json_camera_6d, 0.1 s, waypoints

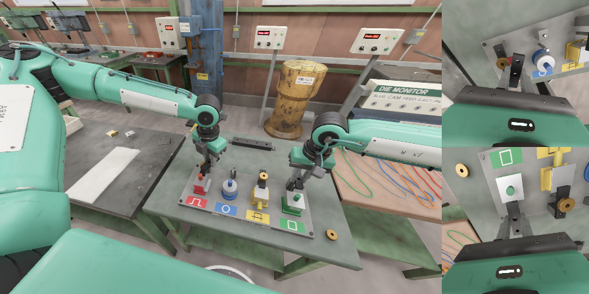R 270 108 511, 0 73 69, -97 -17 18, 22. L -39 53 542, 0 73 68, 76 45 -47, 22. Base. Camera 558, 0 -73 -69
{"right": {"position": [0.270, 0.108, 0.511], "rotation": [-0.250, 0.667, -0.702, -0.968, -0.170, 0.182], "gripper": 0.022}, "left": {"position": [-0.039, 0.053, 0.542], "rotation": [0.651, -0.517, 0.556, 0.759, 0.446, -0.474], "gripper": 0.022}, "base": [0.000, 0.000, 0.000]}

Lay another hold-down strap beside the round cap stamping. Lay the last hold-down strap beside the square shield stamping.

{"right": {"position": [0.272, 0.106, 0.511], "rotation": [-0.249, 0.667, -0.702, -0.968, -0.170, 0.182], "gripper": 0.000}, "left": {"position": [0.004, 0.050, 0.537], "rotation": [0.458, -0.603, 0.653, 0.889, 0.314, -0.333], "gripper": 0.000}, "base": [0.000, 0.000, 0.000]}
